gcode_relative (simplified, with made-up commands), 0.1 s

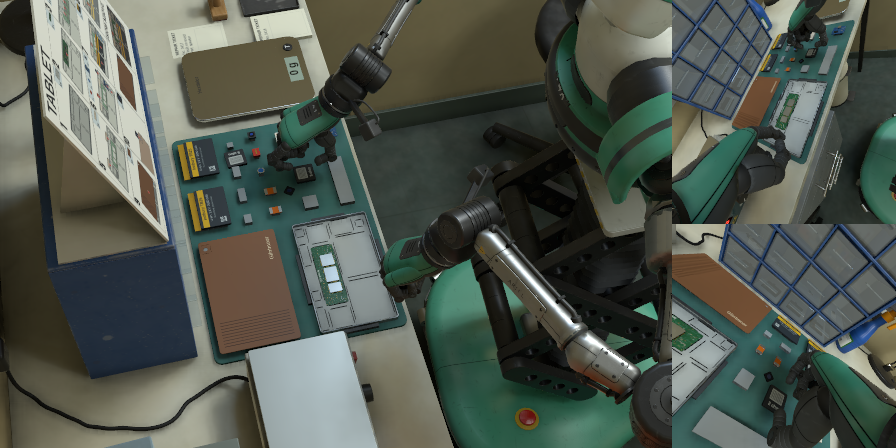R 478 -141 31, 0 0 -100, 100 9 0, 22, tips 17 21 107, 17 72 108, 6 43 74, -10 40 66, -22 39 59. L 346 170 110, -23 13 -96, -83 49 26, 0, tips 32 -78 94, 29 -110 122, 5 -41 64, -10 -38 59, -22 -37 55. Base. Camera 604 914 1370, -10 -57 -82, -99 15 1

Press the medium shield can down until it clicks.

T1 G91 G1 X0.3 Y-0.4 Z-2.2 A0.0 B0.2 C-0.3 S21.9
T2 G91 G1 X10.8 Y-16.0 Z-8.0 A-0.3 B-0.8 C0.6 S0.0
